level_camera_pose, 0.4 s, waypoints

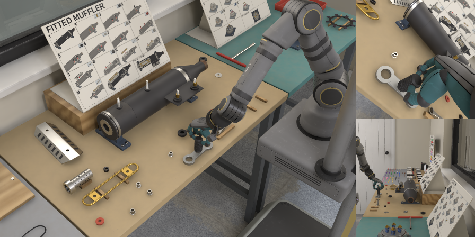R 66 958 985, 0 100 0, -74 0 68, 11, tips 14 22 91, 15 54 92, 5 37 55. Base. Camera 1828, 0 66 75, 100 0 0
R517739496500600500426500568011t500500500i500500500m500500500 B500500500

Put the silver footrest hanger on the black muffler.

R516733501500600500426500567000t501508497i502490496m500500498
